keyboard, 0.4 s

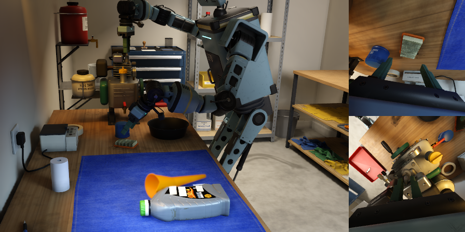R -238 213 1872, -1 100 0, -25 0 -97, 19. L -184 495 1461, -54 83 16, -28 0 -96, 75. Base. Camera 1353, 1 29 96, 100 -2 0

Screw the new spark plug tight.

R> q2 x19
